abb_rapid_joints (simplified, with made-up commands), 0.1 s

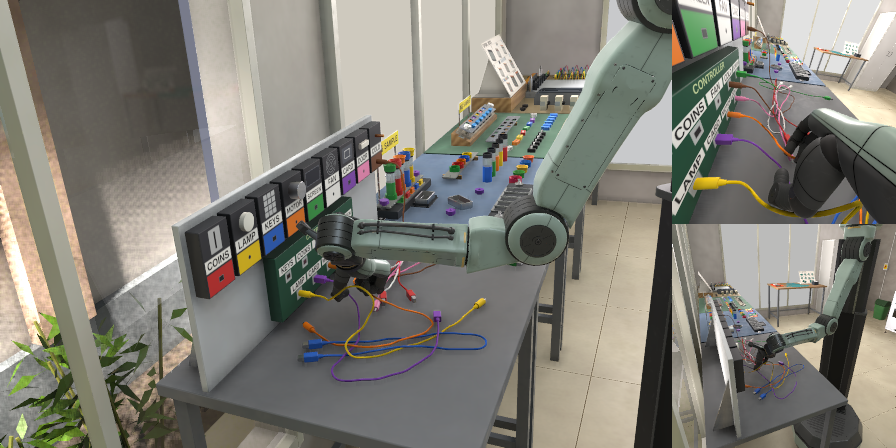R joints 28 19 76 -43 -101 131, 465 -388 912, 16 -37 -91, -92 -39 0, 13, tips 23 34 128, 24 79 130, 8 52 90, -13 48 80. Torso joints 781. Base. Camera 825 768 1550, -26 -89 -36, -95 31 -8
MoveAbsJ [27.6,19.1,75.7,-42.9,-100.8,131.3], v10, fine, tool0;
g_MoveTo 12.6;
Set_thumb [22.7,33.9,128.4];
Set_index [23.5,78.9,130.2];
Set_middle [8.1,52.2,89.9];
Set_ring [-13.5,48.3,79.6];
Set_torso [781.0];
Set_base [0.0,0.0,0.0];

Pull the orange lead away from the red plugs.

MoveAbsJ [27.9,16.8,81.3,-43.4,-100.9,126.6], v300, fine, tool0;
g_MoveTo 12.7;
Set_thumb [22.4,34.4,128.2];
Set_index [23.3,79.6,130.3];
Set_middle [8.1,52.2,90.0];
Set_ring [-13.5,48.3,79.1];
Set_base [-0.1,0.0,0.0];
